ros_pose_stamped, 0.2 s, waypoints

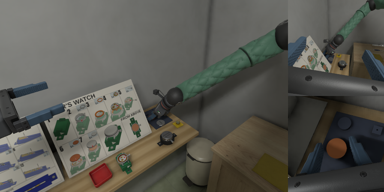R 824 -91 28, 52 44 -73, 64 -77 0, 50. L 578 289 412, 33 -94 -7, -93 -31 -20, 110. Camera 162 190 588, 81 -30 -51, -41 -91 -11
right_pose: {position: {x: 0.8237, y: -0.0912, z: 0.0284}, orientation: {x: -0.875, y: -0.319, z: -0.342, w: 0.125}}
right_gripper: {position: 0.0502}
left_pose: {position: {x: 0.5782, y: 0.2891, z: 0.4121}, orientation: {x: 0.550, y: -0.483, z: 0.593, w: 0.335}}
left_gripper: {position: 0.1100}

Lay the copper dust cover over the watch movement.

right_pose: {position: {x: 0.8236, y: -0.0906, z: 0.0281}, orientation: {x: -0.875, y: -0.319, z: -0.342, w: 0.125}}
right_gripper: {position: 0.0352}
left_pose: {position: {x: 0.5786, y: 0.2891, z: 0.4120}, orientation: {x: 0.550, y: -0.483, z: 0.593, w: 0.335}}
